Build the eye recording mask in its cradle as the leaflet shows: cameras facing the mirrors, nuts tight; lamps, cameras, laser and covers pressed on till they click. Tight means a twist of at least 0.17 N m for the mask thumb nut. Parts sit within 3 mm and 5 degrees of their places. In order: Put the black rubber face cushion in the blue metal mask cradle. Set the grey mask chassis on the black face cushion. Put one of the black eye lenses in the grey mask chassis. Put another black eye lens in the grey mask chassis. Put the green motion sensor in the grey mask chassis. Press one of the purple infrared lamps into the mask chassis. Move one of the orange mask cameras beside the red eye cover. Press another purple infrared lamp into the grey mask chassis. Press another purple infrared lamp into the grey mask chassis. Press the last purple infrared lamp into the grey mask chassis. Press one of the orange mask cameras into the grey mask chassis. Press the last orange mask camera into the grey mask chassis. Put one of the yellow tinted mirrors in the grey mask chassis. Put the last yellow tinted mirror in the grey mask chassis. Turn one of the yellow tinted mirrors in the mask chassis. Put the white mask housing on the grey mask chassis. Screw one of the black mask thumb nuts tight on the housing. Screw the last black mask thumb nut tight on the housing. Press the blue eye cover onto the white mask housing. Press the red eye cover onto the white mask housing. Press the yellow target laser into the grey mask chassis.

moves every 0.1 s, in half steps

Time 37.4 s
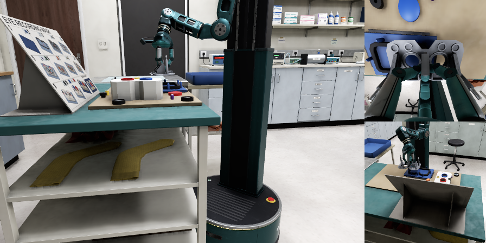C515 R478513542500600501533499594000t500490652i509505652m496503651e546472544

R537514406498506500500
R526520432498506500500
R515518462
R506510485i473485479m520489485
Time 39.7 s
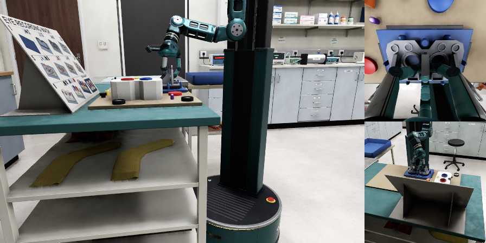C515 R484523526495600500537502593009t500486651i512507652m492505651e559473542

Rt500499501m497501501
Rm496502502
hold
Rm497502501
hold
R500498500t500494500i505503500m493504500
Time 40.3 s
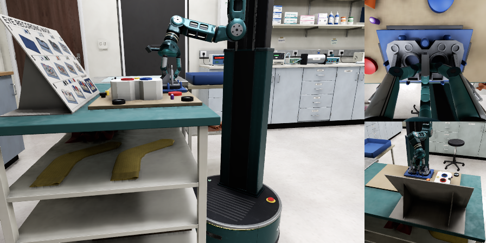C515 R484523526495600500537502593012t500485652i513508652m488507652e559473542

R500494500m491505500
R500482500m490506501
R500470500m492505501
R501456494500498500500t500499500i501501501m498501501
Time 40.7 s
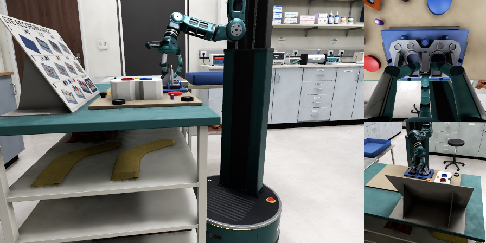C515 R484519526495600500537502593028t500479652i518510652m478512652e559473542

R504442483m502499500
R511426462500494498500t500493500i506503500m498501500
R517414433502488498500t500488500i510506500m492504500
R523418406502484498500t500485500i513508500m488507500
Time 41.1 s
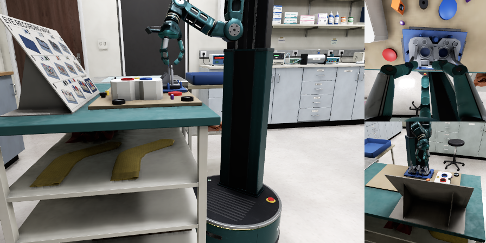C515 R486503516495600500532501595040t500471653i524514652m475514653e555473542

R530432387499482496500
R533454376499482496500
R533476368499482496500
R535502366499482496500
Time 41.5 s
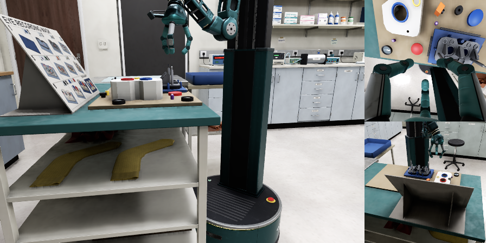C515 R493494490497600501519500598058t500463652i532518653m468519653e547472537

R535522366498482498500
R534548374498482498500
R530574387497482496500
R526592399499482496500
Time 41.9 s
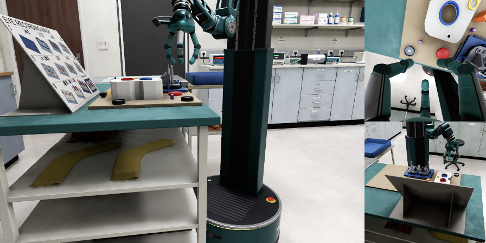C515 R500506465499600501506499600058t500463652i532519653m468519653e544471528

R523598406498482498500
R521588420498486498500
R515568439498490498500
R509542462496494501500
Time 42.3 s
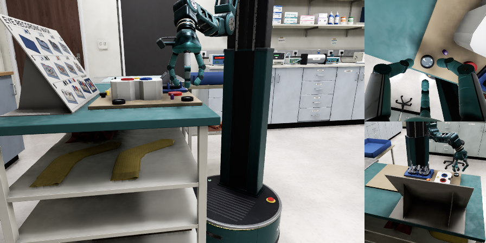C515 R504522450501600501497499600058t500463652i532519653m468519653e541469521

R504520483
hold
hold
hold
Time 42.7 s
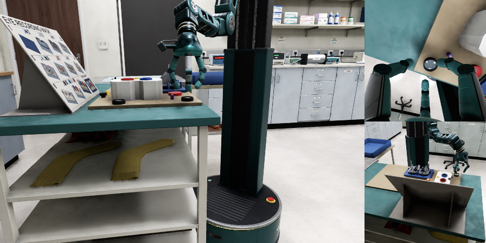C515 R504523449500600500496500600058t500463652i532519653m468519653e541468520

hold
R500522500
R500542502
R501546504502498500500
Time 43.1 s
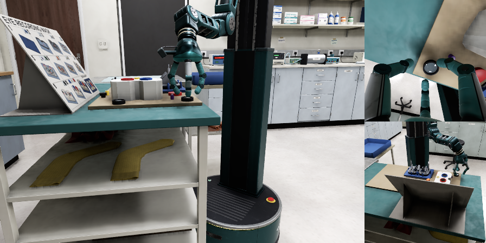C515 R504529449500600500496500600058t500463652i532519653m468519653e541469520

R500532502
R500518500
R500506500
hold
Rt500503500i497498500m503498500
